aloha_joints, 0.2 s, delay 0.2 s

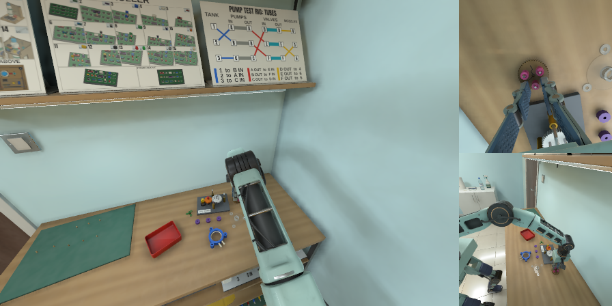R joints -13 67 -17 58 19 57 79, 678 60 818, 0 0 -100, -99 -11 0, 22. Torso joints 376. Base. Camera 10 130 1535, 85 -5 -52, -6 -100 0
[-0.235, 1.168, -0.301, 1.020, 0.332, 0.999, 1.385, 0.16, 0.376, 0.000, 0.000, 0.000]

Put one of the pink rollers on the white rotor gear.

[-0.235, 1.176, -0.299, 1.018, 0.333, 0.992, 1.386, 0.16, 0.376, 0.000, 0.000, 0.000]
